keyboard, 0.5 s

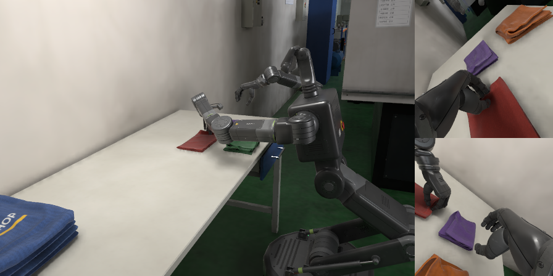R 185 453 1892, -28 95 12, -87 -31 39, 44, tips 15 18 124, 21 77 125, 4 77 125, -13 77 121, -28 79 109. L 4 586 1764, 0 100 1, -39 0 -92, 11, tips 15 -34 125, 21 -60 126, 4 -59 125, -13 -55 122, -28 -60 109. Base. Camera 1405, -1 33 94, 100 3 0

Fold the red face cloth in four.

L> a2 s6 x11 thumb 1 -2 0 index 0 5 -1 middle 0 8 -1 ring 1 6 0 little 1 6 0
